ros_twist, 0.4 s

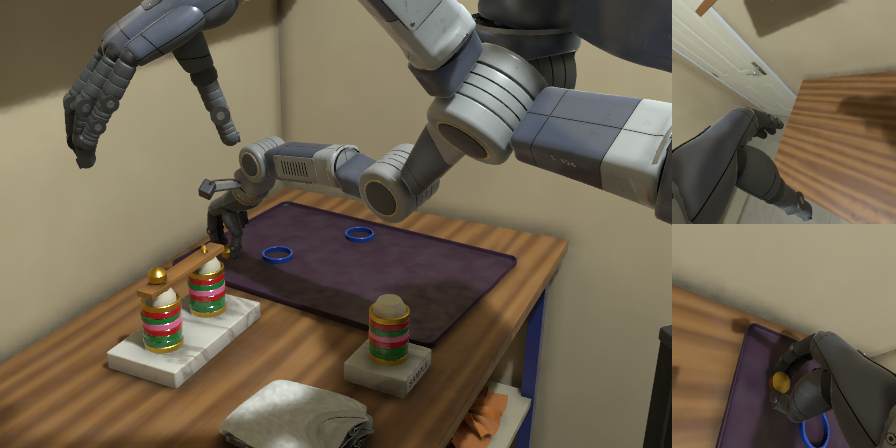R 341 -790 46, 0 0 -100, 38 -92 0, 20, tips 15 30 124, 24 65 125, 6 64 125, -10 42 57, -22 41 52. L 513 -39 508, 0 0 -100, -100 0 0, 96, tips 15 12 123, 21 -106 124, 4 -106 125, -13 -107 122, -28 -104 102. Base. Camera 571 643 721, -27 -88 -40, -95 30 -1

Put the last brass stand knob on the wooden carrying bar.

right_twist: {linear: {x: 0.026, y: 0.056, z: 0.068}, angular: {x: -0.01, y: 0.00, z: 0.66}}
right_gripper: {position: 0.005}
right_thumb: {thumb_x: 0.000, thumb_y: 0.000, thumb_z: 0.000}
right_index: {index_x: 0.000, index_y: 0.000, index_z: 0.000}
right_middle: {middle_x: 0.000, middle_y: 0.000, middle_z: 0.000}
right_ring: {ring_x: 0.000, ring_y: 0.000, ring_z: 0.000}
right_little: {little_x: -0.002, little_y: 0.004, little_z: -0.004}
left_twist: {linear: {x: 0.000, y: 0.000, z: 0.000}, angular: {x: 0.00, y: 0.00, z: 0.00}}
left_gripper: {position: 0.096}
left_thumb: {thumb_x: 0.000, thumb_y: 0.000, thumb_z: 0.000}
left_index: {index_x: 0.000, index_y: 0.000, index_z: 0.000}
left_middle: {middle_x: 0.000, middle_y: 0.000, middle_z: 0.000}
left_ring: {ring_x: 0.000, ring_y: 0.000, ring_z: 0.000}
left_little: {little_x: 0.000, little_y: 0.000, little_z: 0.000}
cmd_vel: {linear: {x: 0.000, y: 0.000}, angular: {z: 0.000}}
